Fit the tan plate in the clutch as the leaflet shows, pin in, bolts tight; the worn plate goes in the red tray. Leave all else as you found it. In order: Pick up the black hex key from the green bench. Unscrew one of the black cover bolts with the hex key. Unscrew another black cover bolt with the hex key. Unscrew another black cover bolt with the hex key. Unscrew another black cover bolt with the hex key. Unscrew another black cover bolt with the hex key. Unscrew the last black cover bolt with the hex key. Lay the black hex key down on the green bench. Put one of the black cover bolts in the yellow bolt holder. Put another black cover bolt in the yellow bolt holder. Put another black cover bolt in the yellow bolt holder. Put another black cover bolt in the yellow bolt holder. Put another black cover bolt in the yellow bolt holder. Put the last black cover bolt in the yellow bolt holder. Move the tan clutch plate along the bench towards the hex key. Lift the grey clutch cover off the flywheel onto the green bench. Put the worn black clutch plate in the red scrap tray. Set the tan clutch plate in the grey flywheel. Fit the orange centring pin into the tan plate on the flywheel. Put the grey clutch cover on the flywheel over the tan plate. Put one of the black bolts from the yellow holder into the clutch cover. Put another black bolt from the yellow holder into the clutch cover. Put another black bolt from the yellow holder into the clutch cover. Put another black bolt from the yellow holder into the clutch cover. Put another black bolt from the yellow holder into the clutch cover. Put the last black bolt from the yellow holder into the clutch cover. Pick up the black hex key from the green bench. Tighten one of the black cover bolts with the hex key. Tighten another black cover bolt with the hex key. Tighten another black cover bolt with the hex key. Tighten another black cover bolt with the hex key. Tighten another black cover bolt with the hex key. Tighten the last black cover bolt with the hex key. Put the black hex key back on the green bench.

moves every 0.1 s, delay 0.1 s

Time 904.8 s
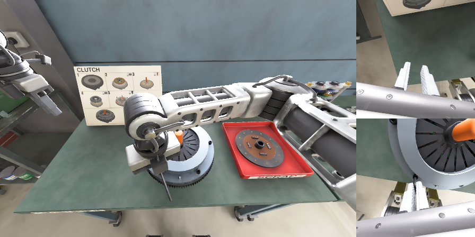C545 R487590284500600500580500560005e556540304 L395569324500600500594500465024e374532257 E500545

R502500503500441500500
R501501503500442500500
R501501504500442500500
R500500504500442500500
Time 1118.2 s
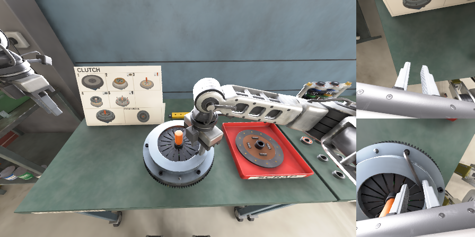C545 R517593303501600499553499415030e587551295 L395569324500600500594500465024e374532257 E500545

R496500503501500502500
R499499499501492501500
R505498495501482501500
R514498502501481500500
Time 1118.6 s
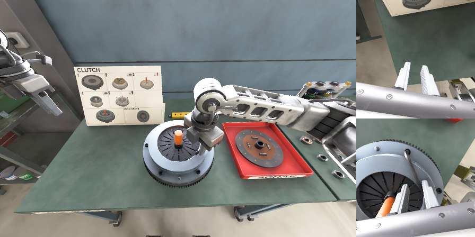C545 R517593302501600500560499420028e587550294 L395569324500600500594500465024e374532257 E500545

R524499514502487499500
R527499522502494499500
R524500524501498499500
R515501517501500499500
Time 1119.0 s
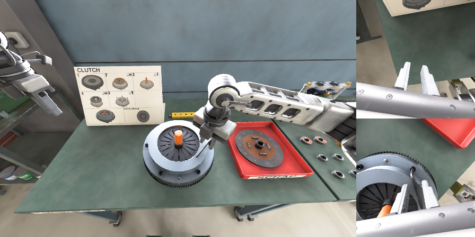C545 R528593310502600502573500432028e596548290 L395569324500600500594500465024e374532257 E500545

R506502506
R501502501
hold
hold
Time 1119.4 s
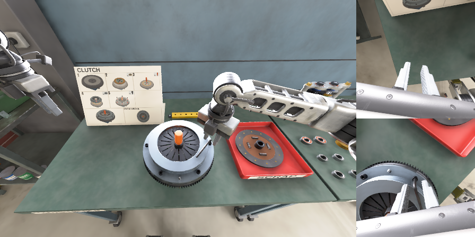C545 R530593311502600503573500431028e597548289 L395569324500600500594500465024e374532257 E500545

R499500499
R499499499
R499500499
R499501500
hold
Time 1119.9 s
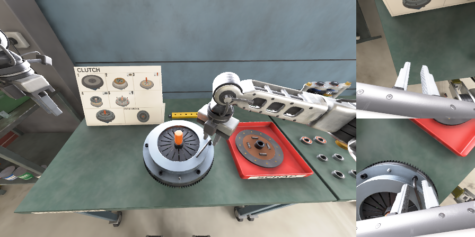C545 R530593311502600503573500431028e597548289 L395569324500600500594500465024e374532257 E500545

R500501500
hold
hold
R500500500500500500472
hold
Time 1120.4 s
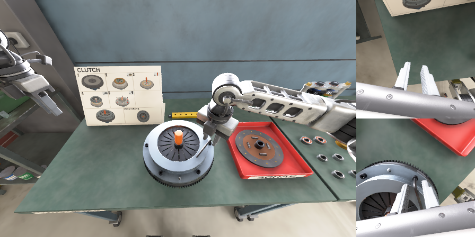C545 R530594311502600503573500431023e597548289 L395569324500600500594500465024e374532257 E500545

hold
hold
L501500500
L505499498499499497500
R500499500 L511499495497498493500
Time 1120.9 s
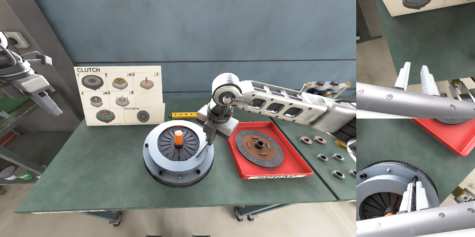C545 R530594311502600503573500431005e597548289 L396569324501600500594499465024e374532257 E500545

R500497500 L518498493496497489500
R500495500 L524497491496497486500
R500493500 L530496489495496483500
R500491500500499500500 L534495488494495480500
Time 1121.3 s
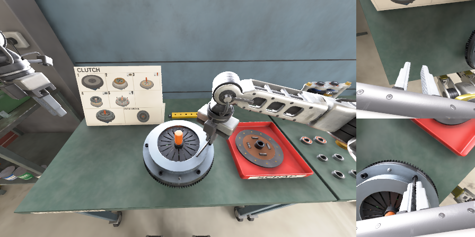C545 R530592311502600503573500431005e597547290 L405568320519598494593480470024e374533256 E500545

R500486500500494500500 L536494487494494478500
R500479500500487500500e499487503 L536493487494494478500
R499469500500478500500e501473504 L536493487495494478500
R496461500500472500500e498461506 L536493488495494478500
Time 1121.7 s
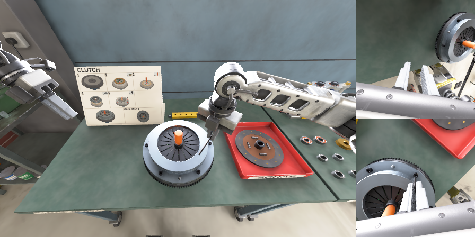C545 R530585311502600503582500442005e597540291 L420565314550586489584449481024e372534252 E500545

R486460501499472500500e489463511 L535493488496495478500
R474463502499475500500e476465514 L534492488496495477500
R463473502499482500500e468469516 L534492489497494477500
R456482502499488500500 L534492489497494477500
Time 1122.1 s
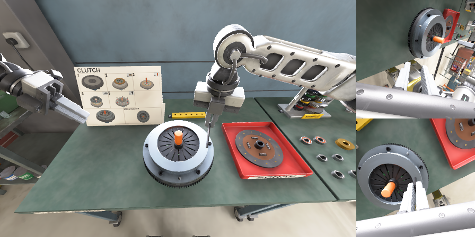C545 R521568312501600503598500478005e588525297 L436562309576564489563423491024e371535246 E500545

R454486503499492500500 L534491489498495477500
R453488504500493501500 L533491489499495478500
R453488503500493501500 L533491489499494478500
R453488502499494501500 L532491489499494477500
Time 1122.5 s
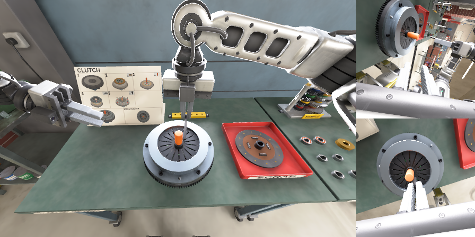C545 R501562313500600501600500491005e568520302 L451558304594534495534406498024e370534241 E500545

R455489502499494500500e457483501 L530491491499495479500
R459490503500494500500e461480497 L529492493500496483500
R469492503500495501500 L526495494500497488500
R479495502500497501500 L522497496500498492500
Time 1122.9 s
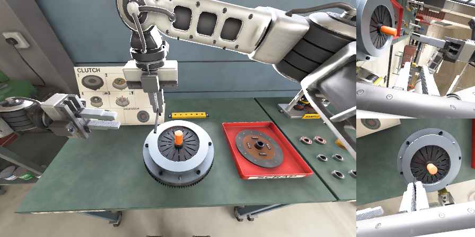C545 R482557314501600500600499501005e551514302 L464555300600506501506400500024e370536241 E500545

R490498501 L517498498500499496500
R497499500 L512499499500499498500
L506500500
L502500500
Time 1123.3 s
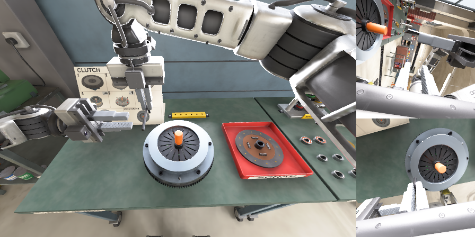C545 R478556315500600500600500502005e548514302 L471554299600500503500400500024e371538244 E500545

hold
hold
L508500501
L517500501
L520500500
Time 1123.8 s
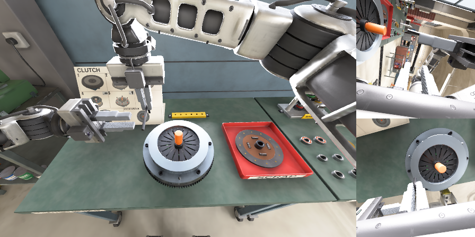C545 R478556315500600500600500502005e548514302 L472554300600500503500400500024e371539245 E500545

L518500500
R500500500 L510500500
L503500500
hold
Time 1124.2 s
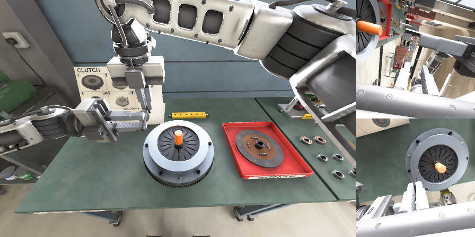C545 R478556315500600500600500502005e548514302 L480554300600500503500400500024e372542249 E500545

hold
L500500500500501500476
hold
hold
hold
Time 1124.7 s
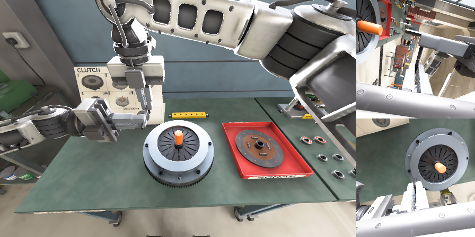C545 R478556315500600500600500502005e548514302 L480554300600500502500400500006e373542250 E500545

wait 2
R500501500500499500519
hold
R500500500500500500500
hold
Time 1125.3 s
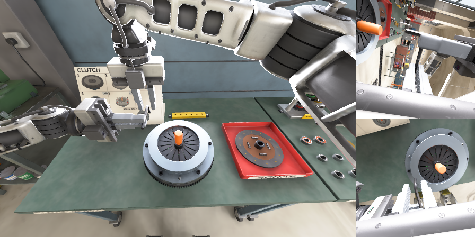C545 R478556315500600500600500503024e548514302 L480554300600500502500400500006e373542250 E500545

R500495500
R500486500
R509479501
R524478501500498500500e522481496
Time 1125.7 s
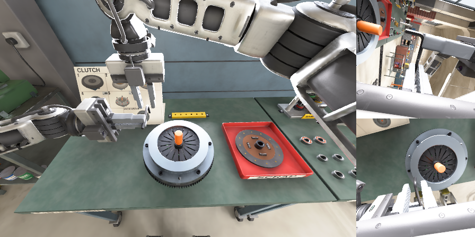C545 R479552315500600500600500503024e549511301 L480554300600500502500400500006e373542250 E500545

R538486502500497500500e537484496
R548499503500497500500
R552508504499496500500
R552510504499496500500
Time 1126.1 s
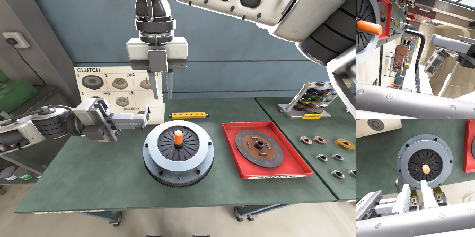C545 R493548316500600501600500506024e562508300 L480554300600500502500400500006e373542250 E500545

R552509503500496499500
R552510503500496499500
R552510504500497500500
R552510504500497500500
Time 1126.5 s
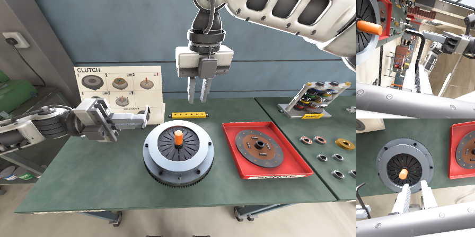C545 R519553317500600500599500513024e589514294 L480554300600500502500400500006e373542250 E500545

R552510503500496500500
R552510503500496499500
R552510503500496499500
R552509504500496500500
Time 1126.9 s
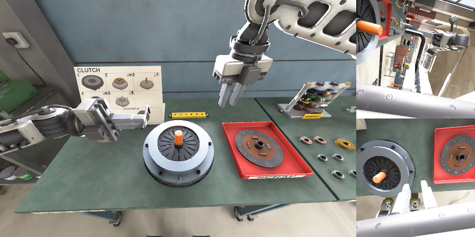C545 R539557318500600500598500518024e602519286 L480554300600500502500400500006e372542250 E500545

R552509504500496500500
R552510504500497499500
R552510504500497499500e522507471
R552510504500496500500e520505470
